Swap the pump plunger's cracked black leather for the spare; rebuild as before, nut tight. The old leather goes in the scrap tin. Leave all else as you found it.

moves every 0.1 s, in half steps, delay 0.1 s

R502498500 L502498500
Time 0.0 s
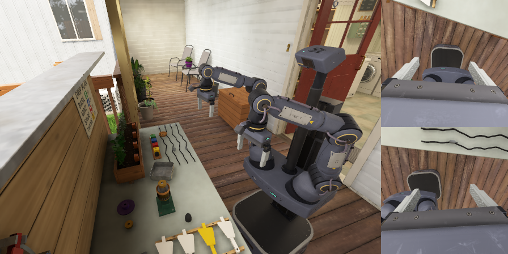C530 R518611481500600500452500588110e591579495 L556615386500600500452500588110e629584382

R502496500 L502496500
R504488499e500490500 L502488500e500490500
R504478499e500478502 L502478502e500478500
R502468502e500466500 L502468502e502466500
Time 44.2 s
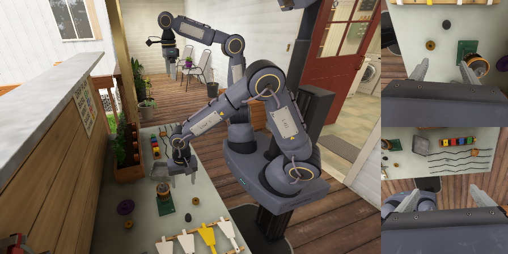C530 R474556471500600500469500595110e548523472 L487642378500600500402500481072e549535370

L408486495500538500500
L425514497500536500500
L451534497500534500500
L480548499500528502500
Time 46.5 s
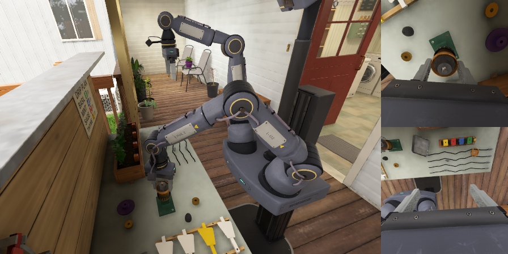C530 R474556471500600500469500595110e548524472 L467647377501600500402501520056e534548367

L502450500
L502462498
L502480498
hold
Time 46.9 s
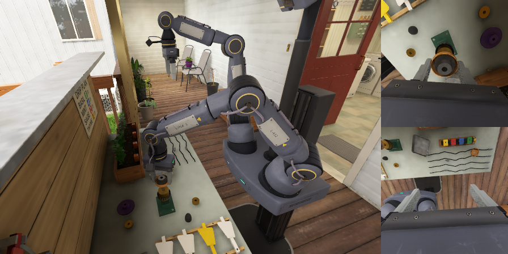C530 R474556471500600500469500595110e548524472 L467638377500600500402500520056e537544367

hold
L518498514500508502500
L539498529500520502500
L559502546500528500500
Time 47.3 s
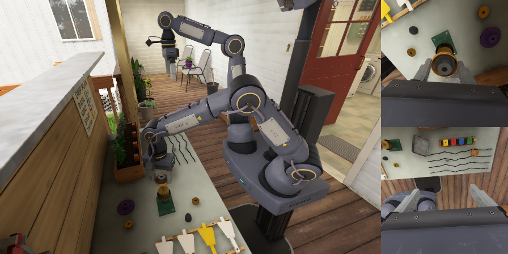C530 R474556471500600500469500595110e548524472 L468637378500600500402500522056e538544367

L569512557500534500500
L560522550500536500500
L548530536500538498500
L536538525502538498500
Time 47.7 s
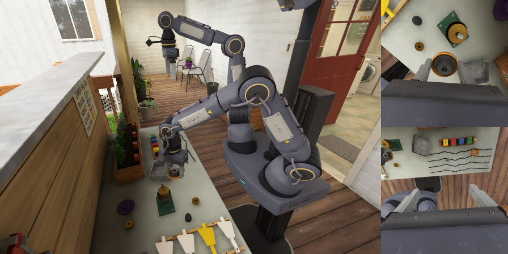C530 R474556471500600500469500595110e548524472 L481640389499600500410500544056e544539369

L529546522502536500500
L527550520500536500500
L525548519500536500500
L525548517500538500500
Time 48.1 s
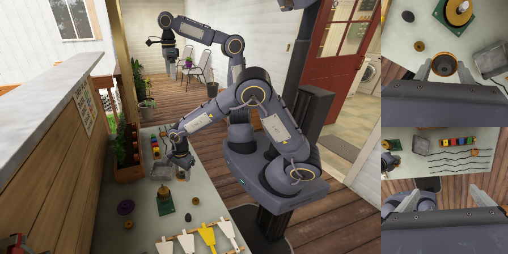C530 R474556471500600500469500595110e548524472 L487650394500600500426500567056e542540370

L522552515500538500500
L520560513500532500500
L514564510500522500500
L509560505500512500500
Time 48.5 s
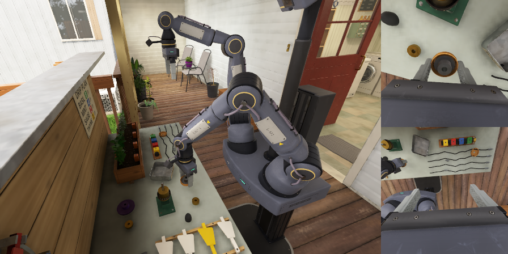C530 R474556471500600500469500595110e548524472 L491660397500600500444500583056e537545371

L506552501
L504532499
L502516500
hold
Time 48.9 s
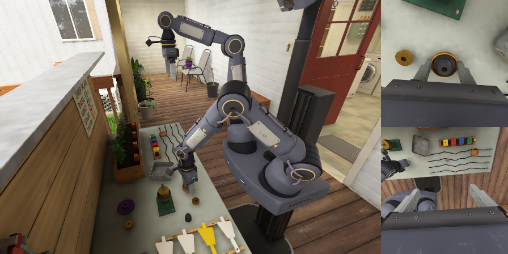C530 R474556471500600500469500595110e548524472 L492673398501600500451501587056e531551374

L502500500
hold
hold
L502500500500500500515
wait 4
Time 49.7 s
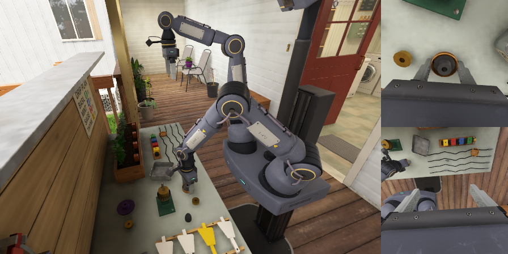C530 R474556471500600500469500595110e548524472 L492673398500600500451500587061e531551374

hold
L504486497
L504468497
L497440496500502502500
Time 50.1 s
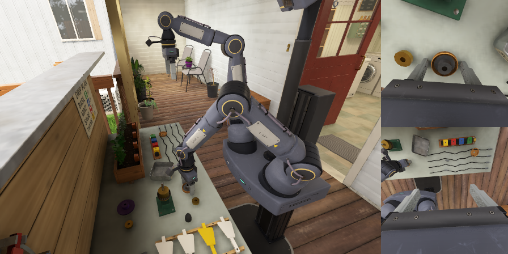C530 R474556471500600500469500595110e548524472 L492672398501600500451500587071e531551374

L488414490500504502500
L477396479500506500491
L467394468500508500500
L456408460500510500500
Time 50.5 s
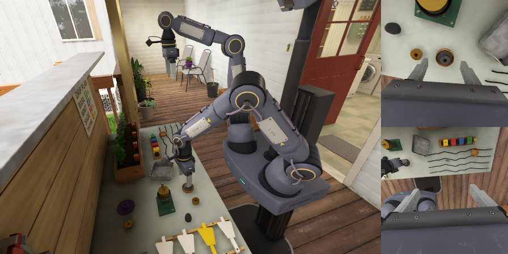C530 R474556471500600500469500595110e548524472 L488653395500600500454500589071e539543369

L444420449500512500500
L435444441500512498500
L426470434500510500500
L435506443500510500495
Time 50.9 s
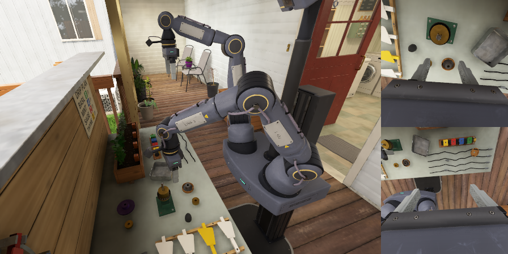C530 R474556471500600500469500595110e548524472 L476639384500600500461500592062e541541361

L458536460500512500500e461540479
L481556481500510500500
L495562493500508502500
L500556498
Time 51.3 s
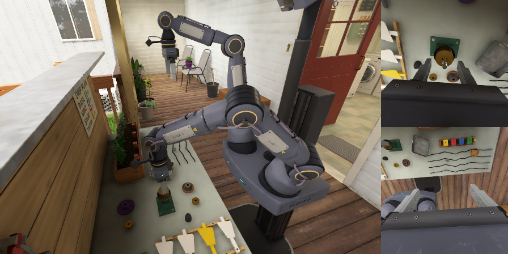C530 R474556471500600500469500595110e548524472 L467647377501600501468500595057e534549357

L502538500
L502516502
hold
hold
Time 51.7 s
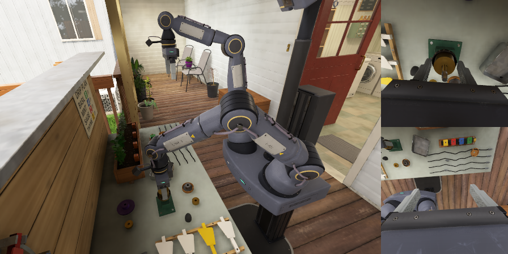C530 R474556471500600500469500595110e548524472 L467654377500600500469500595057e531552358

L502498500500502500460
L502498500500502500460
L502500498500500500460
hold
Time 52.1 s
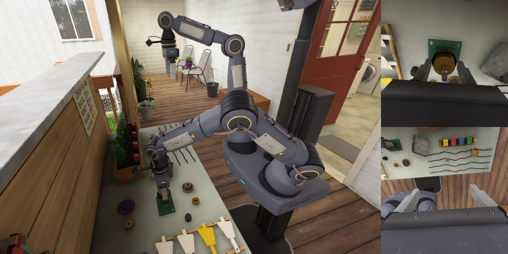C530 R474556471500600500469500595110e548524472 L467654377500600500470500595057e530553358

L502498500500500500460
L502498500500500500490
L502498500500500500490
L502498500500500500490
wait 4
L502484500
L502468500
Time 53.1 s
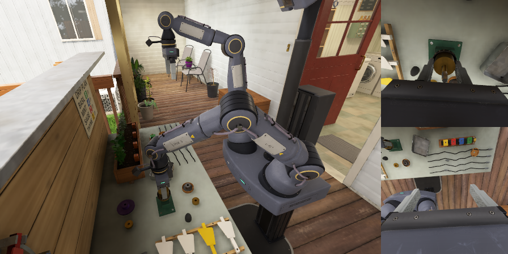C530 R474556471500600500469500595110e548524472 L467654377500600500470500595045e530553358

L502448500
L504436501
L502432500
L502436500
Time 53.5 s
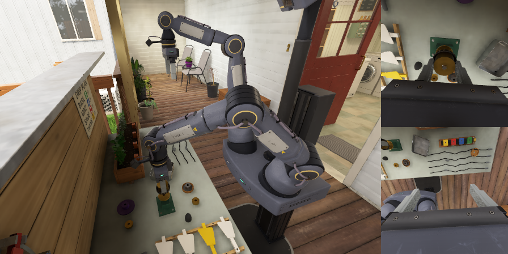C530 R474556471500600500469500595110e548524472 L467643377500600500470500595045e534549357

L502446500
L502458500
L502476498
L502490500
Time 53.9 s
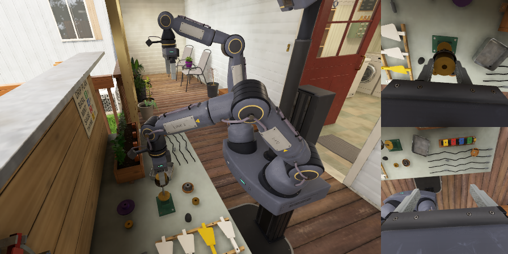C530 R474556471500600500469500595110e548524472 L467634377500600500470500595045e537545357

L504496499
hold
R504500497500500500460
R506508487494500499500 L506494501507500503500
R508518475487500496500 L508492503513500506500
R512530458479500493500 L515488504521500507500
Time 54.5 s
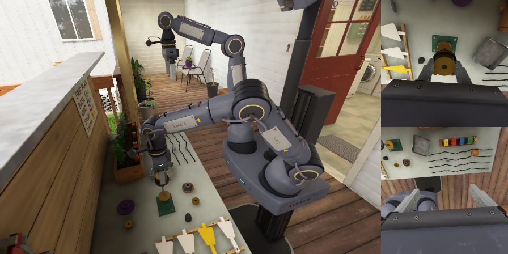C530 R474557470501600498469502595110e548524472 L468633377500600502470498595045e538545357

R514540443470500490500 L519486505529500508500
R515544435466500491500 L519484507534500511500
R517546433466500489500 L521484507534500511500
R517544433466500489500 L521482507534500511500
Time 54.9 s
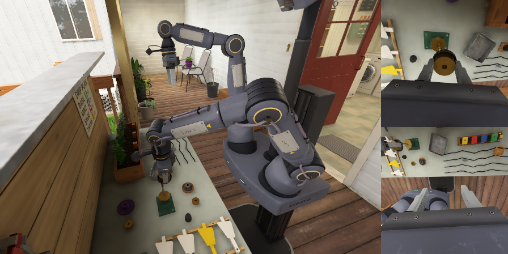C530 R476565459507598479470522593070e549524475 L470631379493597521471478593045e544542347

R517546435464502489500 L521482507536500511500
R517546435464502491500 L521480507536500511500
R515544435466500491500 L521480507534500509500
R515542435466500489500e487498482 L521480507534500511500
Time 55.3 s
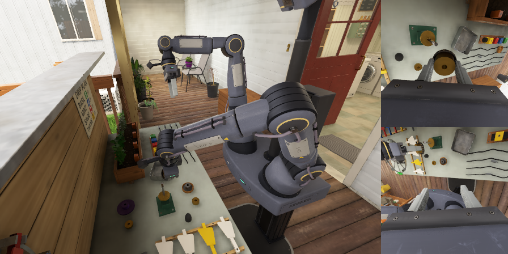C530 R479575445515588455473547584070e549524478 L475628380486588545473453584045e551542336

R513542437466500489500e482500476 L521482507534500511500
R513542437464500491500e478502477 L521480505534500511500
R513542439464500491500e474504473 L521480507536500509500
R515540439466500489500 L521478507536500511500
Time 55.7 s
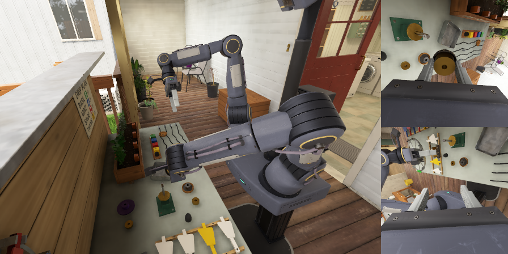C530 R482584431521573435478569569070e546524474 L479624382479573565478431569045e558544325

R513540439466502489500 L521480505534500511500
R513542439466502491500 L521478505534500511500
R513542439466500491500 L523478505536500511500e518544445
R513540439466500489500 L523478505536502511500e518550443
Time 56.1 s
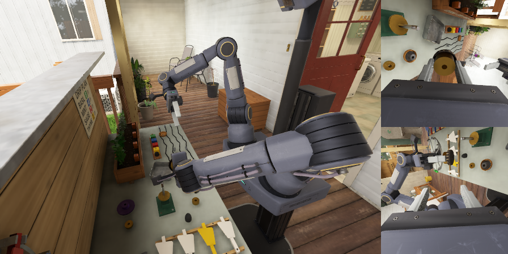C530 R484593418526552419484585550070e538526468 L482620383474552581484415550045e562550315

R514538441466500489500 L521478503534502511500
R514540441464500489500 L523478505534500511500
R512540444466500489500 L523478505534500509500
R512540444466502489500e430546451 L523478503534500509500
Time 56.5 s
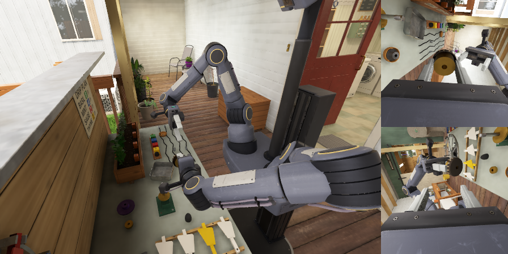C530 R487602405530527409492596526070e525531459 L487616384471528591492404527045e567560304

R511536448468502490500e435550453 L521478503534500511500
R510530458475500494500 L518482501528500510500
R508518473483500494500 L514486502519500505500
R505508489492500497500
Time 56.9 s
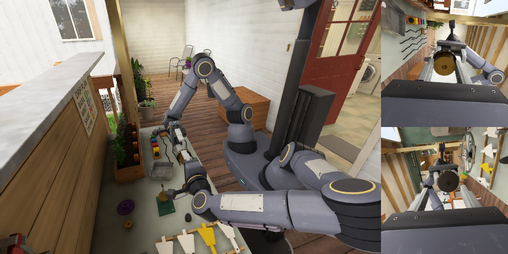C530 R488610394530504405499600504070e512541450 L491612384469504595499400504045e569572296

L505496503502502502500
hold
R502498502500500500500
hold
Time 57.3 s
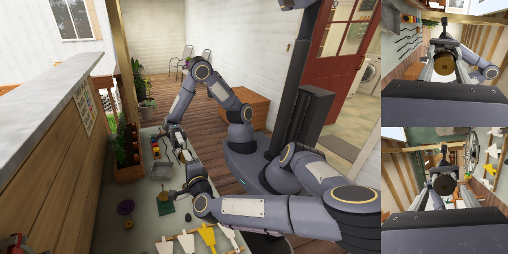C530 R489612392530500405500600500070e509543449 L491612384470500595500400500045e570574295

hold
L501496504
R505496503
hold
hold
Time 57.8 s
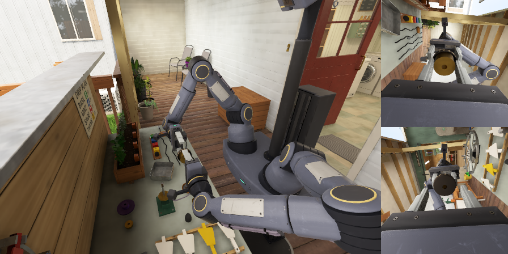C530 R489611392530500405500600500070e510543449 L491612384470500595500400500045e569574295

hold
R505500491500500500497
R510500482
R513500476 L502498502
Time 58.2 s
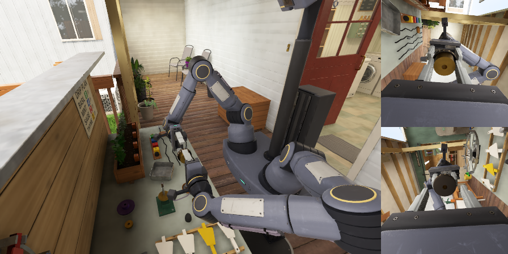C530 R490611391530500405500600500070e510543449 L491611384470500595500400500045e569574295

R511498476
R509498480
R506498487
hold
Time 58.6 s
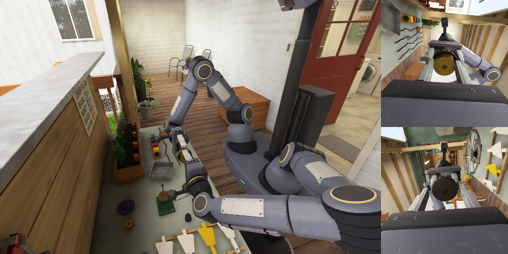C530 R491611386530500405500600500067e511542447 L491612384470500595500400500045e569574295

hold
R503500504500500500460
R502498502500500500460
R502498502498500500460
